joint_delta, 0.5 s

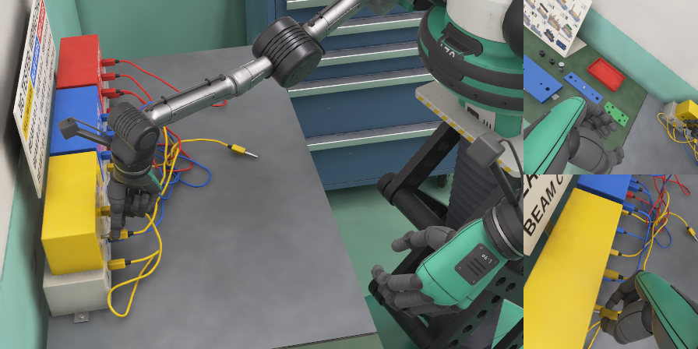R joints 65 0 -32 42 13 -97 144, 664 -127 115, 41 30 -86, -41 -78 -47, 4, tips 13 34 124, 16 62 125, 7 45 63, -10 43 56, -22 42 51. L joints 53 112 -52 127 119 -35 63, 422 304 318, 14 -81 -57, -81 -42 40, 25, tips 15 -26 124, 21 -67 126, 4 -67 125, -12 -68 122, -27 -69 109. Torso joints 272. Base. Camera 805 795 939, -32 -71 -62, -90 43 -3

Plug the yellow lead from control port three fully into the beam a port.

R340568459792413491624504t501496500i500503500m500498504r500500503l500498503 L500500500500500500500501m500500500r500500500l500500500 B500500500
